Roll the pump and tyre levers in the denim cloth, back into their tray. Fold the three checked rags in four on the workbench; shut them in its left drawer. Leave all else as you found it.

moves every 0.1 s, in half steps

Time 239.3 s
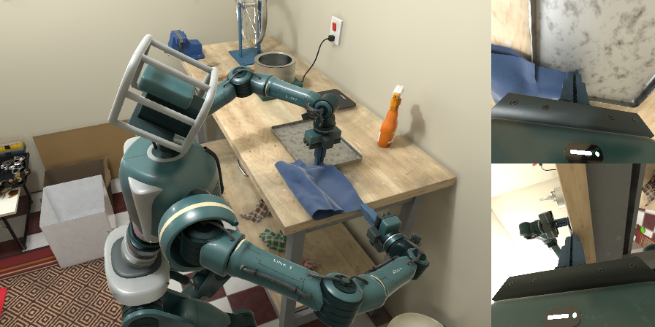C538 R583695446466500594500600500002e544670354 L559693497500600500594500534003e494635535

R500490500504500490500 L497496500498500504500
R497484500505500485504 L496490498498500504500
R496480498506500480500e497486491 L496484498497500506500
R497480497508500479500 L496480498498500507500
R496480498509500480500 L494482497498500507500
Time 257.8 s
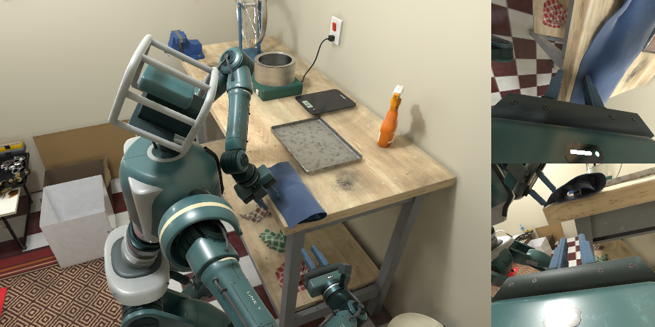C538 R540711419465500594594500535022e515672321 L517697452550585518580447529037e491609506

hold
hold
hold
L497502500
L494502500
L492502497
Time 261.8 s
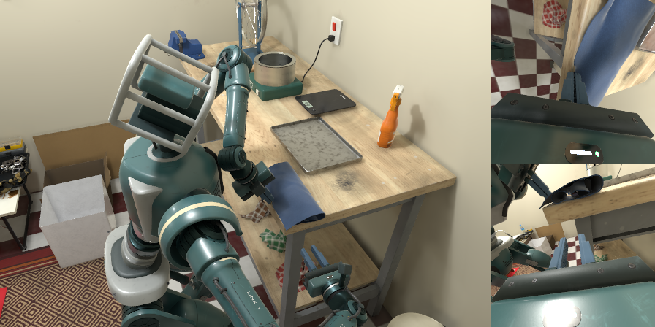C538 R540711419465500594594500535022e515672321 L516693452550585518580447529002e490608507

R503494503 L500492500
R504486504497500500500 L501480501
R504480504496500498500 L504470502
R506476506494500497500 L504464502
R508474506494500497500 L507462502
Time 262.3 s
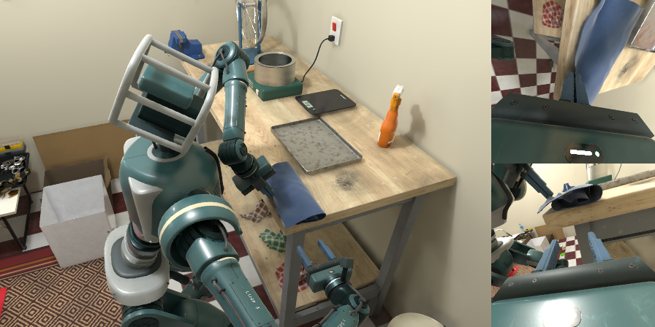C538 R541706421465504594594500535055e515670320 L517687452550585518580447529002e487606509

R508474506494500497500 L510460504
R507474507493500498500 L510462504
R507474507493500498500 L513462505
R508474506494500497500 L517464506e484490512
R508474506494500497500 L518466507
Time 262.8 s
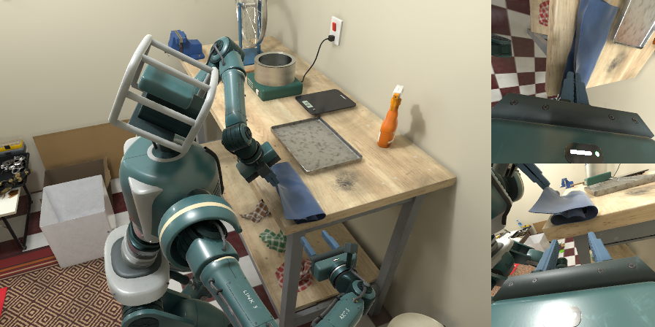C538 R543699422465510593594500535055e514668320 L520676454549585518580447529002e483604514

R507474507493500498500 L521468508
R507474507493500498500 L525468509
R508474506494500497500 L527470510
R508474506494500497500 L527474510
R507474507496500498500 L529476511
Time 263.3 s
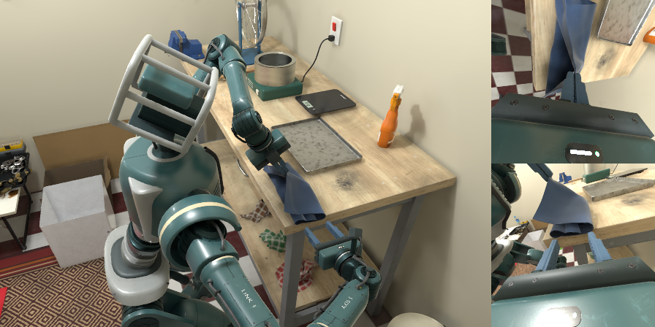C538 R546692424466517592594500535055e515666320 L526668456549585518580447529002e482604517

R507474507496500498500 L532478513
R508474506494502497500 L532480513
R508474506493502498500 L534484512
R508474506493500498500 L535486513
R506478506494500497500 L534490512
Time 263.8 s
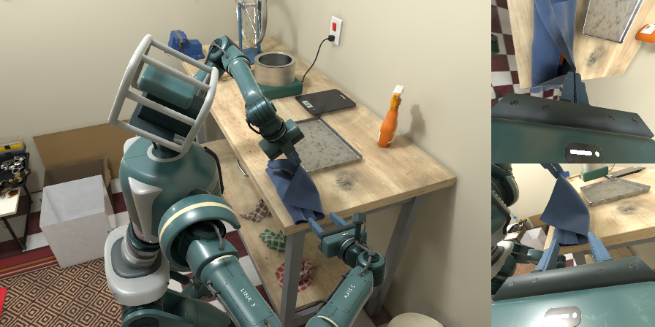C538 R547685426467522592594500534055e516665320 L535663459549585518580447529002e482606519

R506478506496500498500 L531492512499500499500
R504484504497500500500 L521494508
R504492502 L513496505
R501496501499500499500 L507498502
R500498500
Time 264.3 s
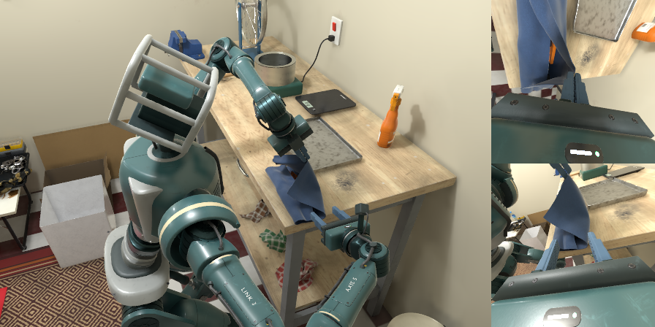C538 R549681427467526591594500534055e517664321 L541661461550585518580447530002e483607520

hold
hold
hold
hold
hold
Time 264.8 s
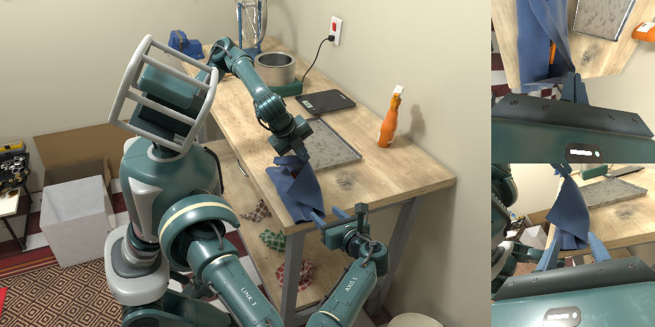C538 R549681427467526591594500534055e517664321 L541661461550585518580447530002e483607520

hold
hold
hold
hold
hold
hold
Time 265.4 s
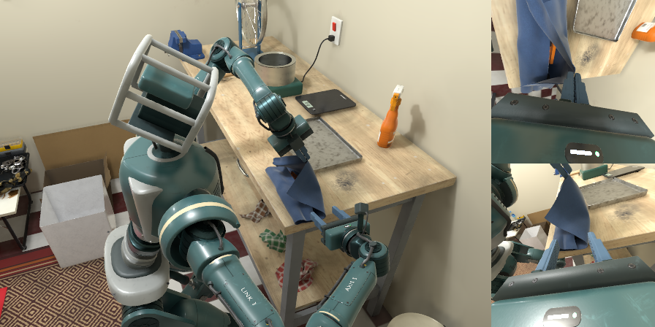C538 R549681427467526591594500534055e517664321 L541661461550585518580447530002e483607520

hold
hold
hold
hold
L504500502
L510500504
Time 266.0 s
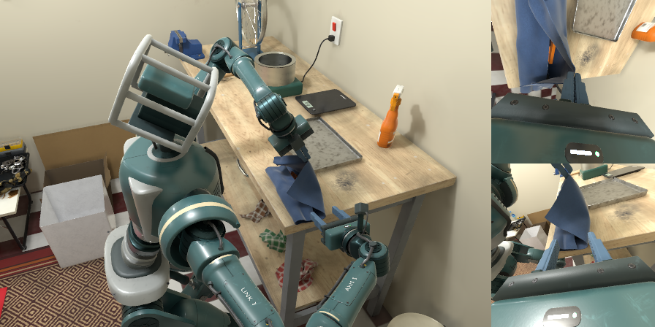C538 R549681427467526591594500534055e517664321 L541661462550585518580447530002e483607520

L518502507
L525504509
L531506512
L534506512
L535508513e509508497
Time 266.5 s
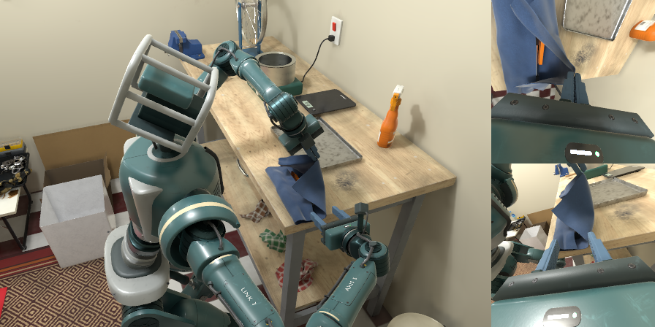C538 R549681427467526591594500534055e517664321 L550663465550585518580447530002e486610521

L534510512500500503500e510508496
L532512511498500507500
L531514512496500510500
L531516512494500511500
L529518511495500513500
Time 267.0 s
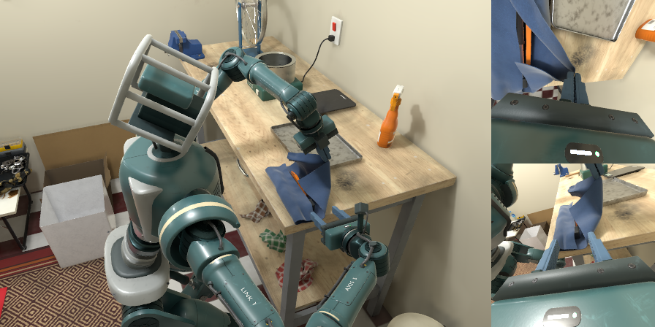C538 R549681427467526591594500534055e517664321 L559667468542589515584455531002e490614520

L525518509497500511500
L522514509496500510500
L517510506496500507500
L511506503498500504500
L504502502
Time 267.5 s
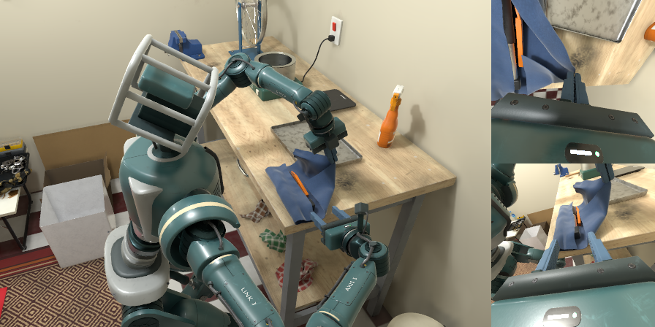C538 R549681427467526591594500534055e517664321 L563670470536593512587462532002e494619519

hold
hold
hold
hold
hold
hold
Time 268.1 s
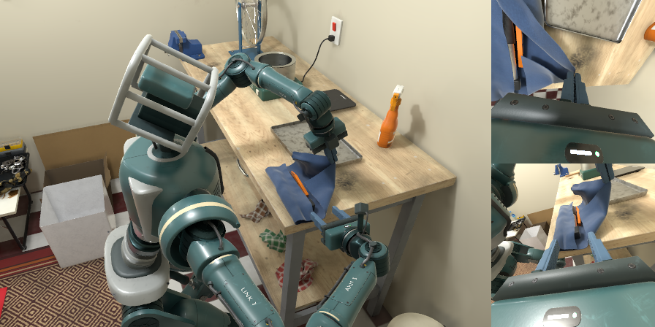C538 R549681427467526591594500534055e517664321 L563670470536593513587462532002e494619519

hold
hold
hold
hold
hold
hold
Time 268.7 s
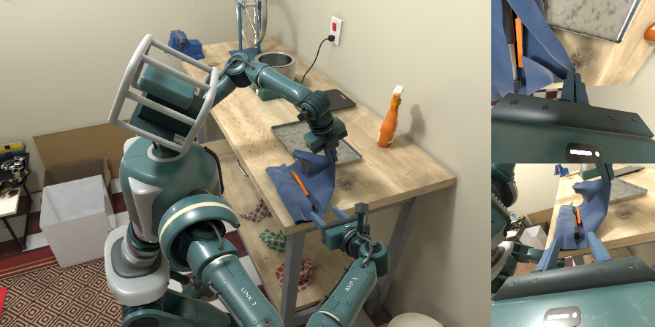C538 R549681427467526591594500534055e517664321 L563670470536593513587462532002e494619519

R500500500500500500487
R498500504 L501502501
R496500507 L504506502
R493502513 L508510503
R493504518 L513512505
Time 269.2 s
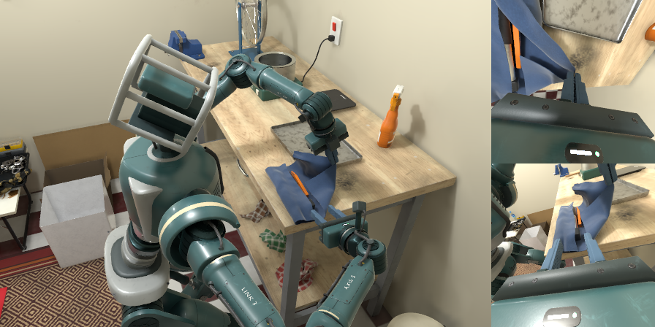C538 R548681428467526591594500534042e517664321 L564671470535593513587462532002e495620519

R490504524 L517516506
R487504527 L517518506
R487504529 L517520506
R487504527 L518518507
R488504525 L517516506
